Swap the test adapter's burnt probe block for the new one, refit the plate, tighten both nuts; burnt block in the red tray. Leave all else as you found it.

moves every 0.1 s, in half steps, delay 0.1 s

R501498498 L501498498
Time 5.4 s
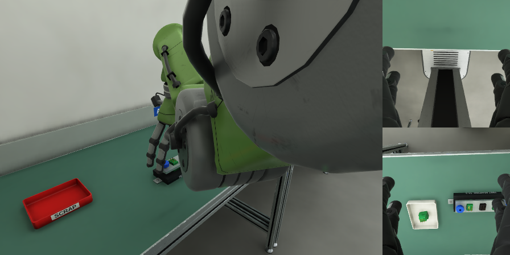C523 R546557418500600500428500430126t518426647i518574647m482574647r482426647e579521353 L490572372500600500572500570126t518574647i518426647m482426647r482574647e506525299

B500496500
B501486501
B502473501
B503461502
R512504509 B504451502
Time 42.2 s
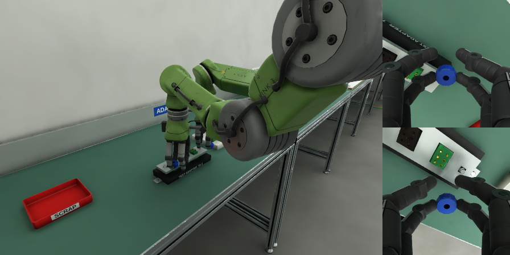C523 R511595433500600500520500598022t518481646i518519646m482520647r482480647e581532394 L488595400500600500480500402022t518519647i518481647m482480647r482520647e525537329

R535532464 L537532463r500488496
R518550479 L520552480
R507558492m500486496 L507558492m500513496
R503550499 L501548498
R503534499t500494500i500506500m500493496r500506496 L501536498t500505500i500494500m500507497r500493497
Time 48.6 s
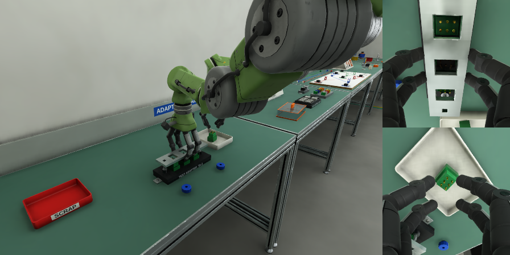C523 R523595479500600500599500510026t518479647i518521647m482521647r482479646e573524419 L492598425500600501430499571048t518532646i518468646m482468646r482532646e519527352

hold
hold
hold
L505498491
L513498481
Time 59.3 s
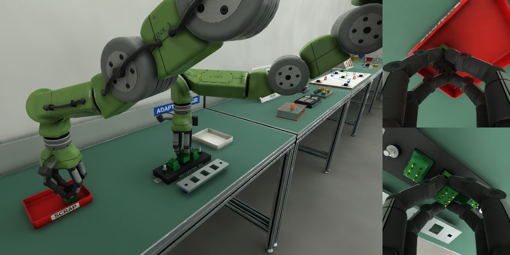C523 R491599425500600500514500599000t519492645i518508645m482507645r482491645e563527397 L410605379493600504400493498000t519505644i518489646m482497643r482510645e478514342

R505518498 L504500500t500503500i500498500m500497500r500502500
R503514499 Lt500507501i500495500m500492501r500505500
R502508501 Lt500514502i500489501m500485503r500510501
Lt500512502i500488501
L504498500i500494500r500505500
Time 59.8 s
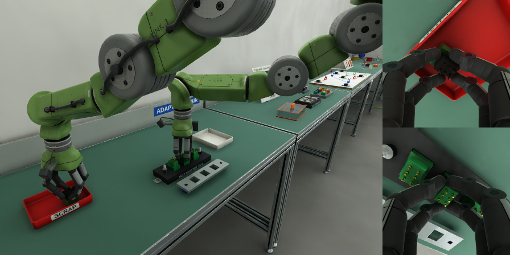C523 R491604425500600500513500599000t519492645i518508645m482507645r482491645e562527397 L410606379493600504400493498014t519513645i518483646m482490644r482516646e477513342

Li500500501m500495501r500501500
Li500502500
Li500502500m500498501
hold
Rt499504498i501491496m501493497r501509496 L505496498
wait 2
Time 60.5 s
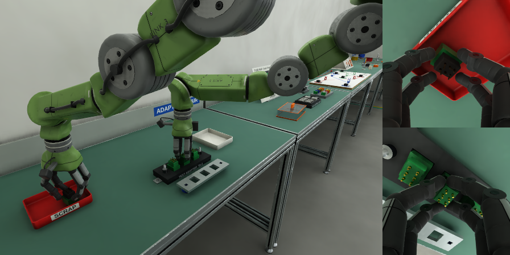C523 R491604425500600500513500599000t519492645i518508645m482507645r482491645e562527397 L410606379493600504400493498026t519521646i518478646m482479647r482521646e477513342

hold
Rt500503499i501493497m501495498r501507497
Rt500501499i500497499m500498499r500503499
Rt500499500i500501500m500501500r500499500
Rt500499500r500499500
Rt500498500i500502500m500502500r500498500
Rt500497500i500502500m500503500r500498500
Ri500503500r500498500
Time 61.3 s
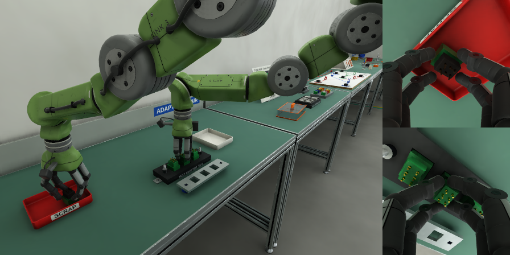C523 R492604425500600500513500599003t519490645i518510645m482508645r482490645e562527397 L410606379493600504400493498026t519521646i518479646m482479647r482521646e477513342

Rt500499500r500498500
L505496498
R502500501 L505486498
Rt500499500m500502500 L504474500
Rt500498501i500501501m500503501 L512462502500502500500
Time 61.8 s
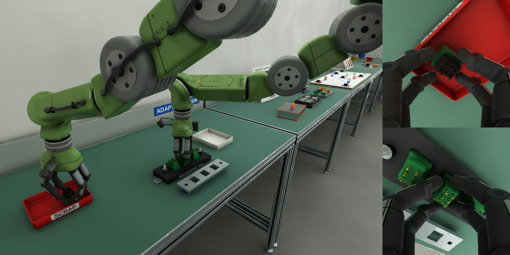C523 R491604425500600500513500599008t519488645i518512645m482511645r482487645e562527397 L410606379493600504400493498026t519521646i518479646m482479647r482521646e478514342

L524454505498504499500t500503500i500498500m500497500r500503500
L550458510498510499500t500509500i500492500m500492500r500508500
R504496500m500501500 L575468517498516499500t500514500i500486500m500486500r500514500
R504494500 L604478525496524499500t500517500i500483500m500483500r500517500
R503492499t500499500i500502500m500502500r500498501e497500501 L621480532496528499500e578530490
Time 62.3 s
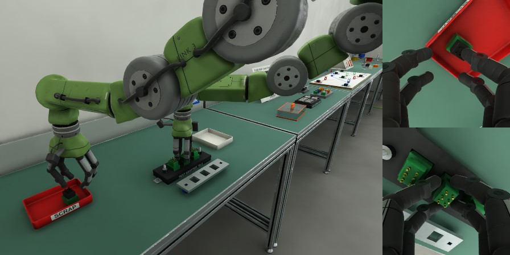C523 R491604425500600500513500599011t519487646i518513646m482513646r482487645e562527397 L416597381493600504400493503035t519526646i518475647m482475647r482525646e489522339

R502486501t500497500i500504500m500504500r500496501 L631488533497530497500
R502478501i500503500m500503500r500497501 L632496534497530497500
R503472499t500495500i500504500m500505500r500495500 L632502534497530497500
R504464500t500497500m500503500r500497500 L632504534497530497500
R519466505500504500500t500496500i500504500m500504500r500496500 L632504534497530497500
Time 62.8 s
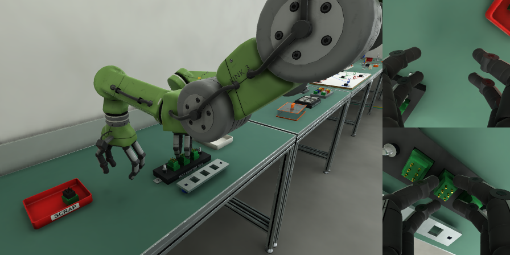C523 R492600425500600500513500599018t519483646i518517646m482517646r482484646e563527397 L450594390495600503405494529064t519541646i518460646m482460647r482540646e510529335

R540468513500508500500 L632502534497532497500
R567476520500512500500 L632502536498532495500
R586480527500514500500 L632502536498530495500
R603490533500516500500 L628506534498528495500
R611496534501518498500 L621510530499528497500
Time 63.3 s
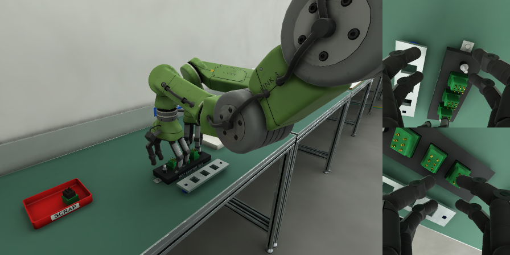C523 R503593429500600500521500598025t519479646i518520646m482520646r482480646e574530396 L483594399497600501416497554065t519541646i518460646m482460647r482540646e523533331

R615500536499520497500 L606516526499526497500
R613500535499520497500 L586518521500520496500
R611500534501520498500 L560516516500514496500
R603500532501518498500 L537510509501508498500
R588500528501516498500 L518504502
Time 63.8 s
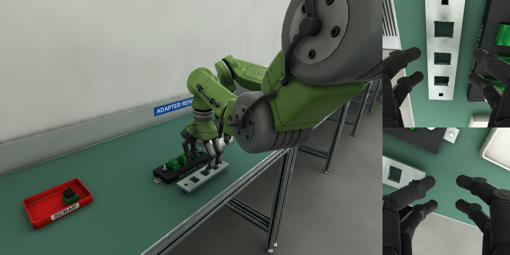C523 R532592438499600500537501593025t519479646i518521646m482520646r482480646e592534390 L508598406499600500428500570065t519541646i518460646m482460647r482540646e529534331

R571502522501512498500 L507500498501502498500
R550500514501508498500
R531500507501506498500
R514498503
R506500500
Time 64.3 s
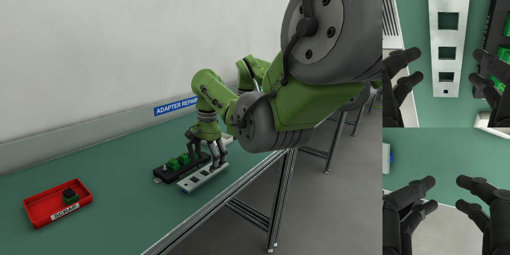C523 R548592444500600500546501589025t519479646i518521646m482520646r482480646e599535386 L510599406500600500430500571065t519541646i518460646m482460647r482540646e529534331

hold
R501500498
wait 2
L499500497
R499498497 L496502499
hold
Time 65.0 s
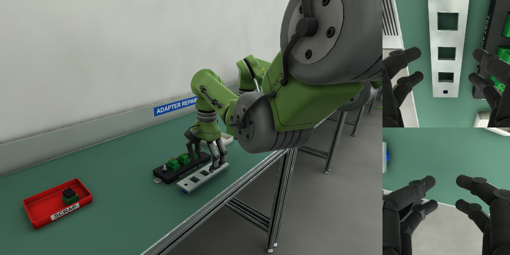C523 R549593444500600500546500589025t519479646i518521646m482520646r482480646e599535386 L510599406500600500430500571065t519541646i518460646m482460647r482540646e529534331

hold
hold
L501506498
L501514496
L501526496
L501532498
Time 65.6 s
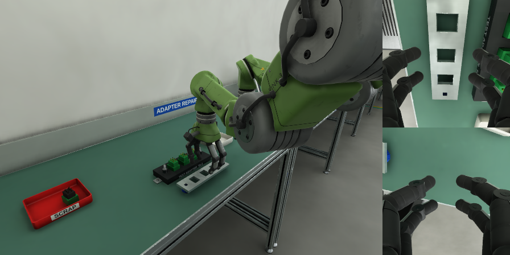C523 R548592444500600500546500589025t519479646i518521646m482520646r482480646e599535386 L510600406500600500430500571065t519541646i518460646m482460647r482540646e529534332

R499500497 L501532498
L501528498t500497500i500503500m500503500r500497500
L501522498t500495500i500505500m500505500r500495500
L501516498
L501508498t500495500i500505500m500505500r500495500
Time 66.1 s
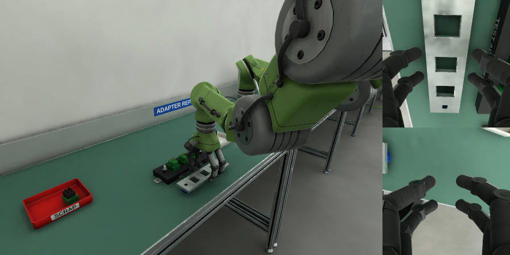C523 R548593444500600500546500589025t519479646i518521646m482520646r482480646e599535386 L510608406500600500430501571061t519538646i518462646m482462647r482538646e529535332

Lt500495500i500505500m500505500r500495500
Lt500495500m500505500r500495500
Li500507499m500507499r500494499
Lt500490498i500516496m500516496r500485497
L501492498t500484496i500525493m500525493r500476494
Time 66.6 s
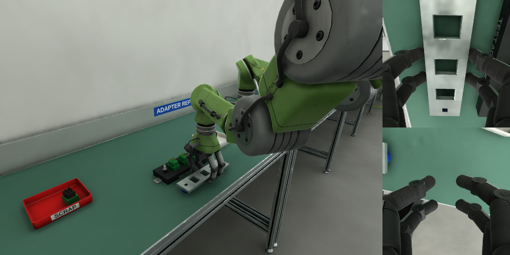C523 R548593444500600500546500589025t519479646i518521646m482520646r482480646e599535386 L510609406500600500430500571051t519533647i518467647m482467647r482533646e529535332

L498480499t500483495i500525493m500525493r500475493
L491464507
L484452515
L474446529
L465450538
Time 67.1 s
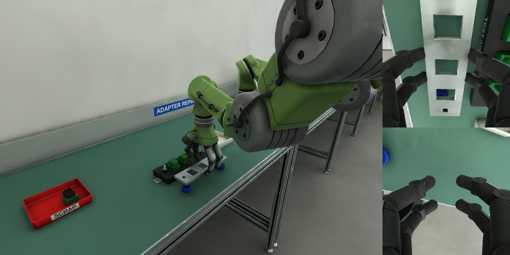C523 R548593444500600500546500589025t519479646i518521646m482520646r482480646e599535386 L507602408500600500430500571048t519532646i518468646m482468646r482532646e528534333

L454468549
L448488553499500502500
L448498553
L456502545
L469500531502500501500
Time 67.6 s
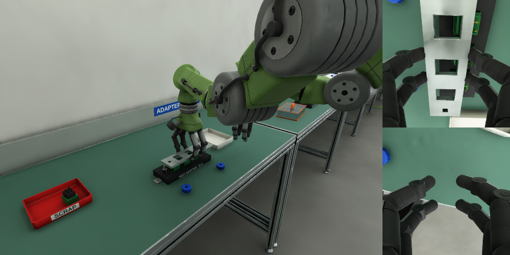C523 R548593444500600500546500589025t519479646i518521646m482520646r482480646e599535386 L495597421500600499430500571048t519532646i518468646m482468646r482532646e522528347

L481500517
L493498506
hold
hold
hold
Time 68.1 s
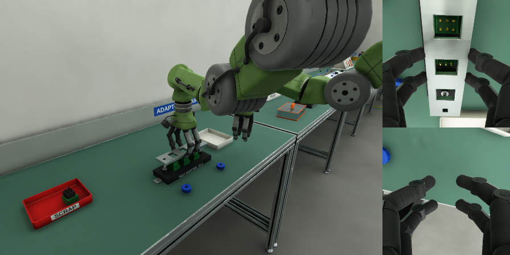C523 R548593444500600500546500589025t519479646i518521646m482520646r482480646e599535386 L492598425500600500430500571048t519532646i518468646m482468646r482532646e519526353

L501506498
L501514498
L499518497
L501516498
L501516498
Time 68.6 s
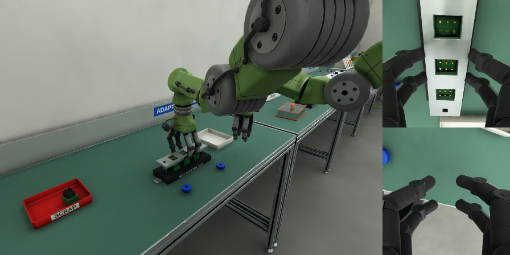C523 R548593444500600500546500589025t519479646i518521646m482520646r482480646e599535386 L492600425500600500430500571048t519532646i518468646m482468646r482532646e519526353

L501518496
L501522496501502498500
L501526496
L500512500500500500500
hold
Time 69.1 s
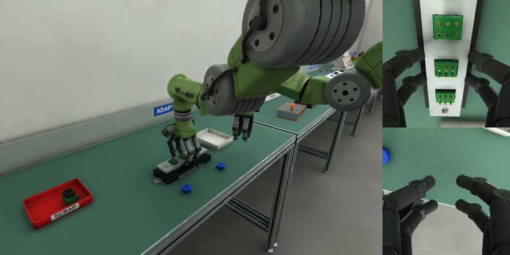C523 R548593444500600500546500589025t519479646i518521646m482520646r482480646e599535386 L492605425501600500430500571048t519532646i518468646m482468646r482532646e518526354

hold
hold
L501500498t500488498i500518496m500518496r500482496
Lt500496499i500506499m500506499r500494499
Lt500501500i500499500m500499500r500501500
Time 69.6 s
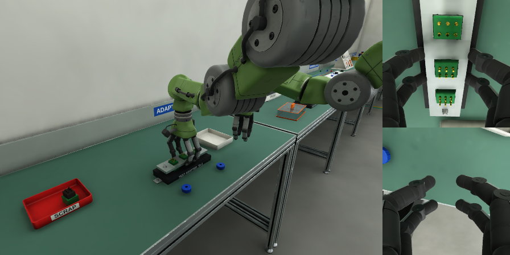C523 R548593444500600500546500589025t519479646i518521646m482520646r482480646e599535386 L492605425500600500430500571048t519532646i518468646m482468646r482532646e518526354

Lt500501500i500499500m500499500r500501500
Lt500502500i500499500m500499500r500502500
L501496498t500502500i500498500m500498500r500502500
L501486498t500506500i500494500m500494500r500506500
L501476498i500494500m500494500
L501462496500498500500
L500454494500492500500t499497500i500503500m500504500r500497500
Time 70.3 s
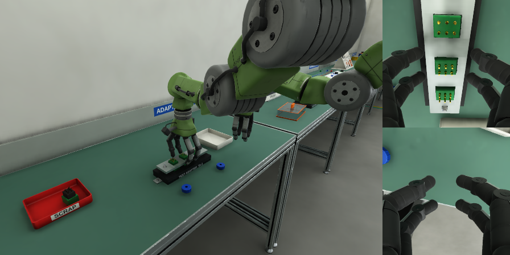C523 R548593444500600500546500589025t519479646i518521646m482520646r482480646e599535386 L492603425500600500430500571061t519539646i518462646m482462646r482538646e518526354

L501464485500472500500t499490500i500510500m500510500r500490500
L502480477500450500500t500488500i500512500m500512500r500488500
L502494467500424500500t500489500i500512500m500512500r500488500
L503498458500406500500t500489500i500512500m500512500r500489500
L502500454499394497500t500497500i500506499m500506499r500495499
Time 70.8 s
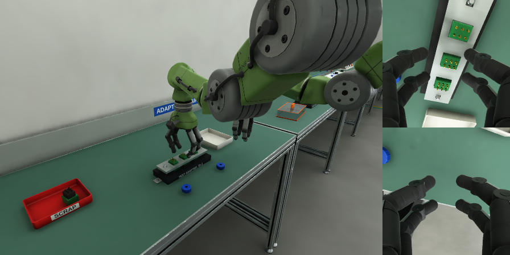C523 R548593444500600500546500589025t519479646i518521646m482520646r482480646e599535386 L492596421500600501410499544041t518528646i518471646m482471647r482529646e520528349

L504498455501390498500i500501500m500501500r500499500
L504500455500390500500t500497500i500503500m500502500r500497500
L505500453498390499500t500493498i500508498m500509498r500492498
R495502492500496500500 L503500452498390499500t500499500i500501500m500501500r500499500
R485506482500490500500 L503502452500388500500t500499500i500501500m500502500r500499500
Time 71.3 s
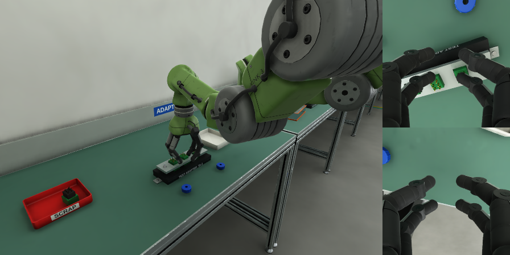C523 R548593444500600500546500589025t519479646i518521646m482520646r482480646e599535386 L493596410500600501412500452026t518521646i518479646m482479646r482521646e523533338

R467514467500482500500 L502508454500388500500t500494499i500509498m500509498r500491498
R451522452502476501500 L504514455501390498500t500500501i500499501m500499501r500500501
R436530436500468500500 L504520455500390500500t500497500i500505499m500505499r500495499
R430534430500462500500 L504526455498392499500t500503502i500495502m500494502r500505502
R433532433499464502500 L502522460500402500500t500502501m500496501
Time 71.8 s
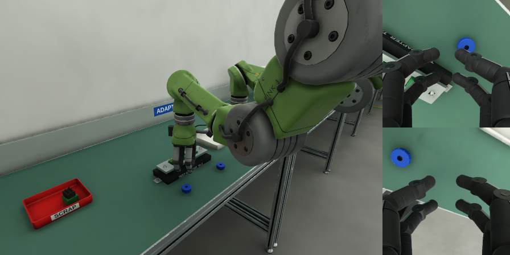C523 R539597434501600500530500595025t519479646i518521646m482520646r482480646e598535386 L493599398500600500491500400019t518519646i518483645m482484646r482517645e526538328

R442526443499470502500 L502520465500418500500
R459518460499478502500 L503514475500440500500
R475510474499486502500 L502508484500462500500i500499500
R490506488 L501502492500482500500
R498502495499498502500
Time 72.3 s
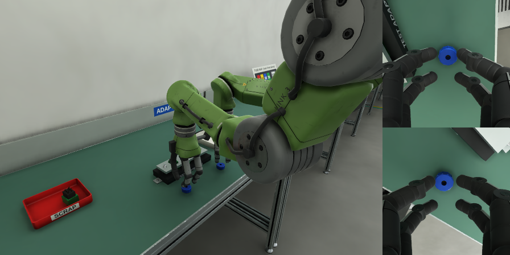C523 R526603422501600500507500600025t519479646i518521646m482520646r482480646e594536386 L494603391500600500553500415024t518520647i518480647m482480647r482520647e529540322

hold
hold
hold
R503508499 L503508499
R503518499 L504520500
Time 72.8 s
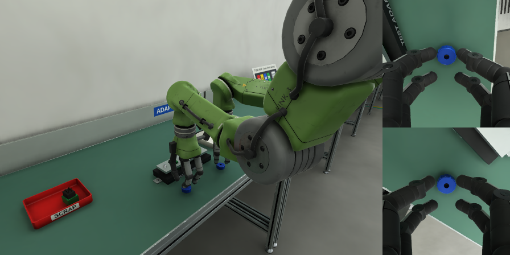C523 R525604421500600500506500600025t519479646i518521646m482520646r482480646e594536386 L494604390500600500555500416025t518520647i518480647m482480647r482520647e529540322

R503528499 L504528500
R502530501 L503530499
R503526499 L501528498
R501518498t500502500i500498500m500499500r500502500 L501520498t500496500i500503500m500503500r500497500
R501512498t500504500i500495500m500496500r500505500 L501510498t500494500i500505500m500505500r500495500
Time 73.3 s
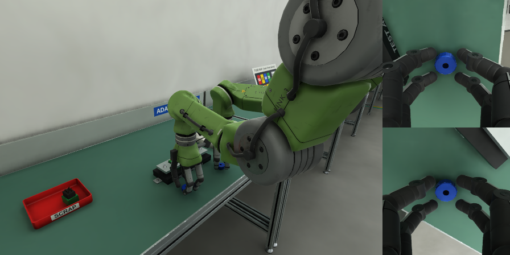C523 R525610422500600500506500600025t519479646i518521646m482520646r482480646e593537387 L494610390500600500555500416025t518520647i518480647m482480647r482520647e529540322

L503504499i500505500
Rt500504500i500495500r500505500 Lt500494500i500505500m500505500r500495500
R503500499t500504500i500495500m500496500r500505500 L501500498t500494500i500505500m500505500r500495500
Rt500504500i500495500r500505500 L501500498i500505500m500505500r500495500
Rt500504500i500495500m500496500r500505500 Lt500498499i500502499m500502499r500498499
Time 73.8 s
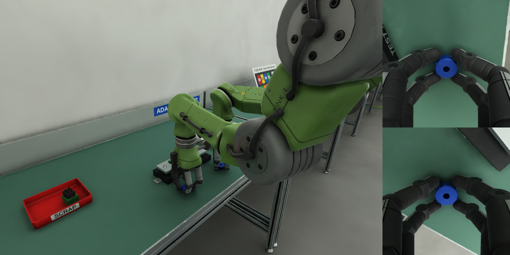C523 R525612422500600500506500600014t519485646i518515647m482516646r482486646e593537387 L494612390500600500555500416010t518512647i518486647m482486647r482514647e529540322

R500496500t500504500m500496500 Lt500494497i500508496m500509496r500492496
R500490500t500504500i500499500 L501490498t500490495i500515493m500515493r500485493
R500480500t499500500i500498499m500501500 L500480500t500487494i500518492m500519492r500482492
R493466506t500504498i500491496m500494497r500508496 L493464508500498500500i500515494m500516493
R486454514t500509496i500483493m500486494r500515493 L486454516500496500500i500514494
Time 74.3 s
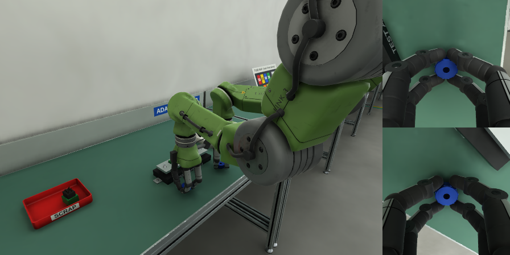C523 R525610422500600500506500600007t519489647i518512647m482512646r482489647e593537387 L494610390500600500555500416000t519507645i518492644m482492645r482508645e529540322

R475444527500498500500t500513494i500480490m500482492r500519490 L474442529500492500500i500515493m500515493r500485493
R465444538t500511495 L465444538500488500500
R452456549500496500500t500507497i500488495m500492497r500513495 L454458551500484500500
R448476553r500512495 L448478555500484500500
R449492552500496500500 L448492553500484500500
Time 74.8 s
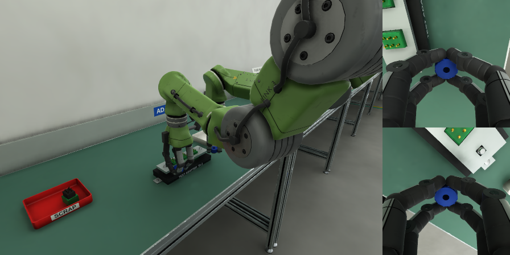C523 R518598429500600500504500600000t519492645i518507645m482508644r482493645e585534392 L487598399500600500562500421000t519507645i518493645m482492645r482508644e523537331

R457500546t499507497i500487494m500490496r500514494 L457500546500486500500
R471500532t499508497i500485493m500488495r500516493 L471500532499490502500
R483498517t499509496i500483492m500486494r500517492 L482498519501494503500
R494498504t499508497i500485493m500488495r500515493
R500498500t499506497i500488495m500491496r500511495 L500498500
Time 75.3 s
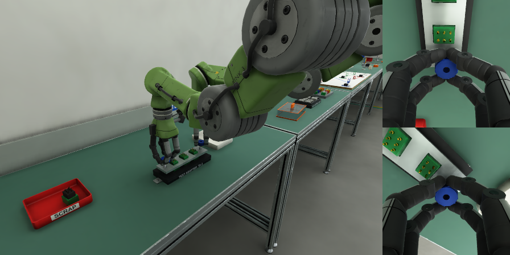C523 R508598440500600499503501600000t519492645i518508645m482508645r482493646e574530400 L476598409500600499570500428000t519507645i518493645m482492645r482508644e516533343

Rt499505497i500489495m500492496
Rt499505498m500493497
Ri500490496r500510496
Rt500506497i500488495m500491496r500512494
R501500498t500507497i500487495m500490496r500513494 L501500498
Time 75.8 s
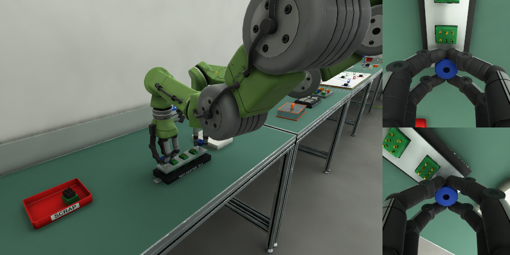C523 R508598440500600500503500600000t519491646i518508646m482509645r482493646e573529400 L476598410500600500570500428000t519507645i518493645m482492645r482508644e516533343

R500506500i500488495r500512494 L499504497
R498510499 L499510497
R500510500 L498510499
R500508500t499506498m501492497r500511495 L501510498
R503510499t499505498i501489495 L501508498
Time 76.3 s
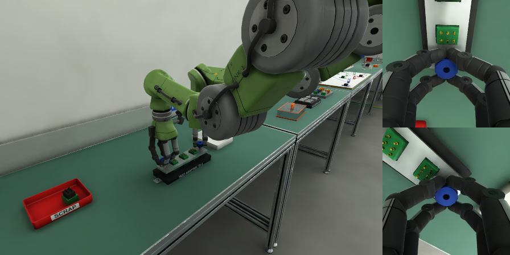C523 R507600440500600500503500600000t519492645i518508646m482509645r482493646e573530400 L476600410500600500570500428000t519507645i518493645m482492645r482508644e515533343

R501506498r501510496 L503506499
Ri501491496m501493497r501511495
Ri501490496m501493497r501511495
hold
hold
R500502500500522500500i501491496m501494497r501511495 L502500501500524500500
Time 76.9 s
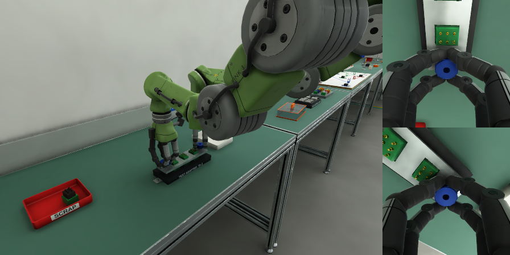C523 R507601440500600500503500600000t519491646i518507646m482508645r482493646e573530400 L476601409500600500570500428000t519507645i518493644m482492645r482508645e515533343

R500502500500548500500 L502500501500550500500
R502502501500582500500t499505498i501492497m501494498r501510496 L503500499500582500500
R502502501500606500500i501491496m501492497r501511495 L503500499500606500500
R502502501500620500500t499506497i501490496m501492497r501512495 L503500499500620500500
R502502501500624500500 L503500499500622500500
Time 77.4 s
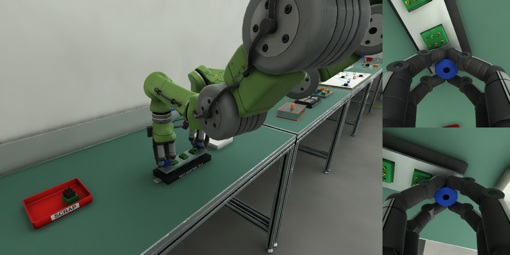C523 R507601440500600500551500586000t519491646i518507646m482509645r482493646e573530400 L476601409500600500525500403000t519506645i518493644m482493645r482508645e515533343

R502502501500624500500 L501500498500624500500
R502502501500624500500i501489495m501491496r501512494 L501500498500624500500
R502502501500624500500t499507497i501488495m501489496r501513494 L501500498499622502500
R502502501500624500500i501488494m501489495r501514493 L501500498499622502500
R504502500500622500500t499508496i501487494m501488495r501514493 L501500498500622500500
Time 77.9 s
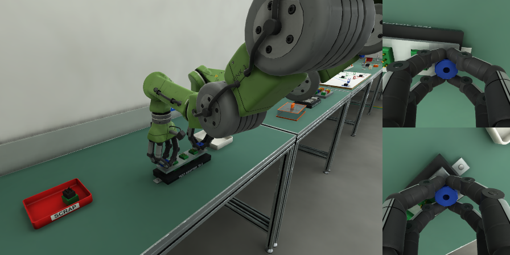C523 R507601440500600500600500495000t519492645i518507646m482509645r482493646e573532400 L476601409500600500426500432000t519506645i518493644m482493645r482508645e515532343

R503502499500622500500i501487494m501489495r501514493 L499500497500622500500
R503502499500624500500 L499500497500622500500
R503502499500624500500i501487494m501488495r501515493 L499500497500622500500
R503502499500622500500t499509496i501486493m501487494r501516492 L499500497500622500500
R503502499498622499500i501485493m501486494r501516492 L499500497502622501500
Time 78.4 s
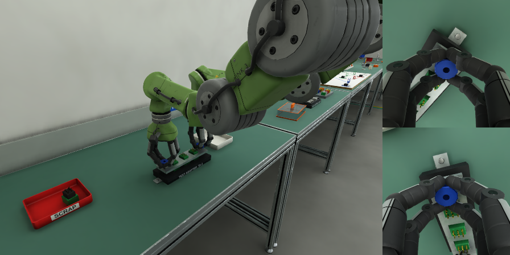C523 R507601440499600500543501410000t519492645i518507645m482508645r482493645e573533400 L476601409501600500406501533000t519506645i518493644m482492645r482508645e515530343

R503502499498624499500i501485493m501486494r501516492 L499500497502622501500
R503502499500624500500i501485493m501486494r501516492 L498500499502622501500
R503502499500622500500i501486493m501487494r501516492 L498500499500622500500
R503502499500622500500 L498500499500622500500
R501502498498624499500i501486494m501487494r501515493 L498500499502622501500
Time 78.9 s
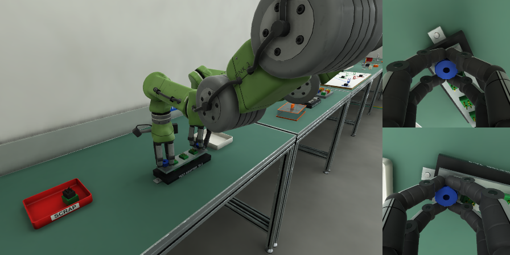C523 R507601440499600500442500419000t519492645i518507645m482508645r482494645e573533400 L476601409501600500484500599000t519506645i518493644m482492645r482508645e515529343

R501502498498624499500 L498500499502624501500
R501502498500622500500e497502501 L497500501502622501500e498484506
R501502498500622500500 L499500502500622500500
R501502498500622500500t499508497i501487494m501488495r501515493 L499500502500622500500
R501502498500618500500i501487494m501488495r501514493 L499500502502618501500
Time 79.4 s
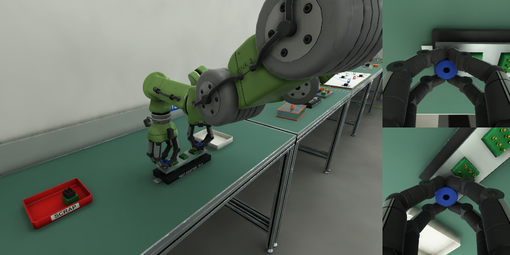C523 R507601440500600500400500502000t519492645i518507646m482508645r482494645e573534400 L476601409501600500572500569000t519506645i518493644m482493645r482508645e515526344

R501502498500598500500t499507497i501488494m501489495r501514493 L500500500502598501500
R501502498500572500500t499505497i501491496m501492496r501510495 L500500500500572500500i500514493
R501500498500540500500t500502499i500497499m500497499r500504499 L500498500500538500500t499495497i500508496m500509496r500490496
R501496498500512500500t500499500i500501500m500501500r500499500 L500496500500510500500t499504500i500498500m500498500r500501500
R501492498500478500500t500499500i500501500m500501500 L500490500500478500500t499510502i500490502m500491502r500508502
